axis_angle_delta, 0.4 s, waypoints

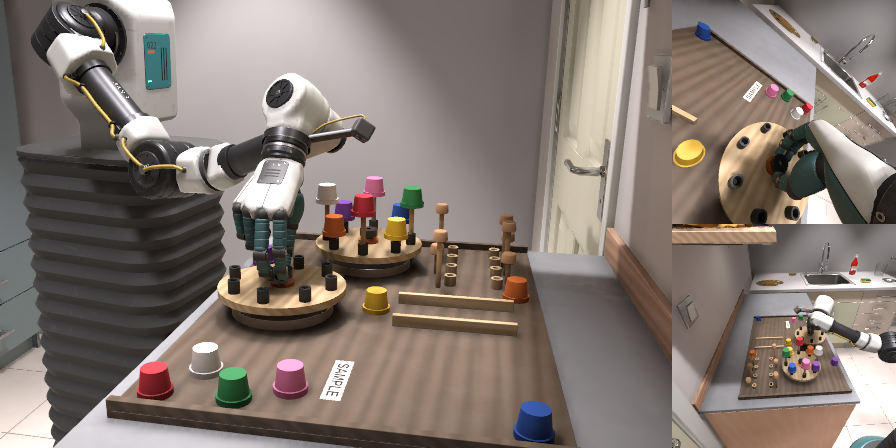R 564 -435 69, 0 0 -100, 10 -100 0, 20, tips 13 30 124, 24 66 125, 6 65 125, -10 41 59, -22 41 54. Base. Camera 931 -1172 350, -35 90 -26, 93 37 0

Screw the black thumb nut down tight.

position: 0.0 0.0 0.1; rotation: -0.01 0.04 -1.00 13.3; gripper: 0.3; thumb: 1.0 3.5 -1.6; index: -0.4 -2.0 -0.8; middle: -0.1 -1.7 -0.8; ring: 0.0 0.1 -0.2; little: 0.0 0.1 -0.2
base: 0.0 0.0 0.0
